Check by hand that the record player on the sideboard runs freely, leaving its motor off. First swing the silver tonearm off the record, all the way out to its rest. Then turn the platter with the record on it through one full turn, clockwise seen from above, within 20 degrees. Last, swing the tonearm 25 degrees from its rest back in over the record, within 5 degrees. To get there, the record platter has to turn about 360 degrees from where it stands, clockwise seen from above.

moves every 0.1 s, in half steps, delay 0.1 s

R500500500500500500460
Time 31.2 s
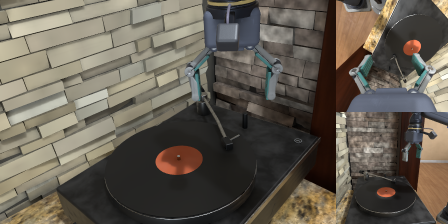C528 R519555359500600500402500517096e561525303

R500504507500498500460
R501510522500496500460
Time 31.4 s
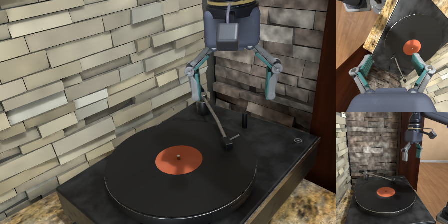C528 R519555359500600500401500517095e561525303

R500520544500492500500
R500532567500488500460
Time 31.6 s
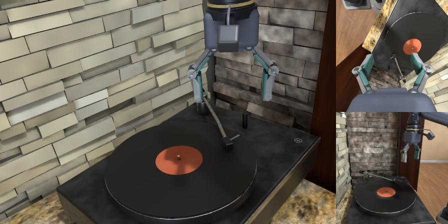C528 R519557364500600500401500514082e559525306

R500542582500486500460
R502546588501486502460
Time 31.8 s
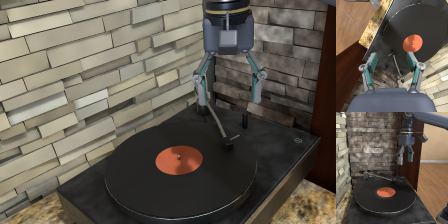C528 R519562373500600499400500509064e556526311

R502552588503486500465
R501556586502486499500
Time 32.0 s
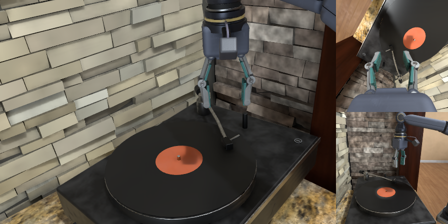C528 R519568382500600500400500503056e553527318

R502562578502486499500
R501568566501486502500
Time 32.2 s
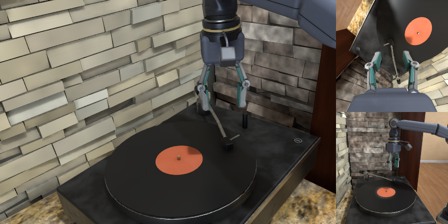C528 R520574391500600499400500498055e550529324

R500560544501488502500
R499544523503492500500
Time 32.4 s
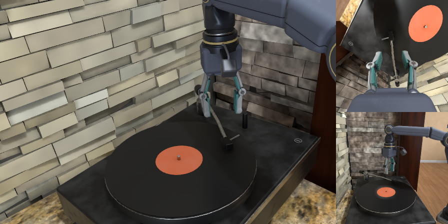C528 R520581396500600499400500493044e549531328

R499526508502494499500
hold
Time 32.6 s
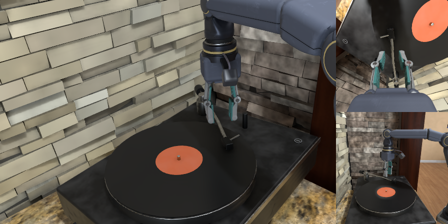C528 R520585398500600500400500491029e549531329

hold
R500502500
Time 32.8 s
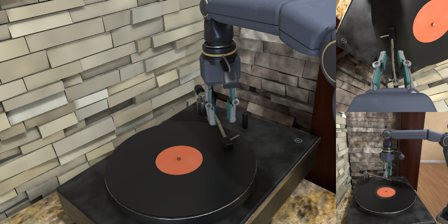C528 R520585398500600500400500490029e549531329

R500520500
R497536500501500502478
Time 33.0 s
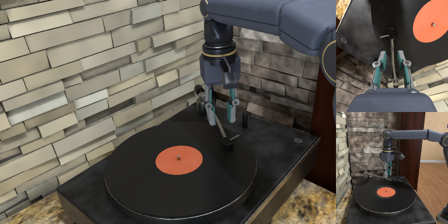C528 R520587398500600500400500491029e549531329

R497536500
R500526500
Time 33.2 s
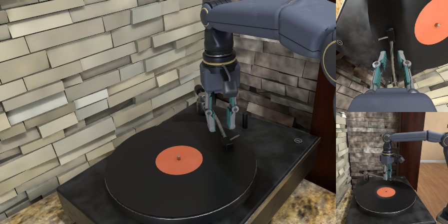C528 R519591398500600500400500490029e549531329

R500514500
hold
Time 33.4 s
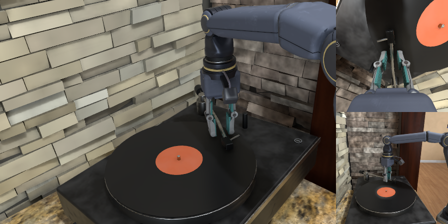C528 R519593398500600500400500490018e549531329

hold
hold
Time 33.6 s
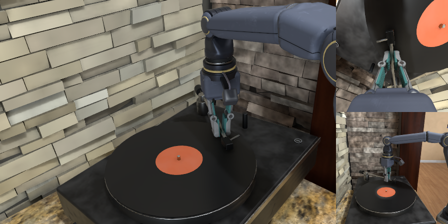C528 R519593398500600500400500490007e549531329

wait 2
R510498500500492500500
R522498503500484500500
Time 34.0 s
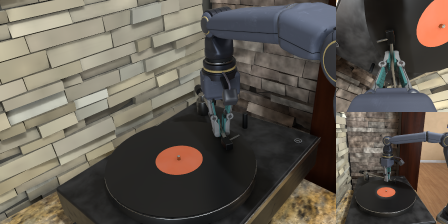C528 R519593398500600500401500490007e549531329

R533498508500476500500
R544498513499468498500
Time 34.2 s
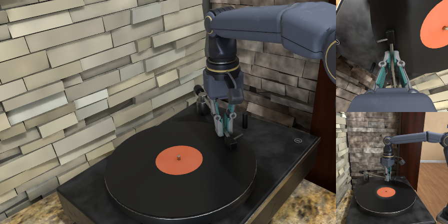C528 R522593398499600500402500482007e550531328

R547498517500464500500
R548498522500464500500
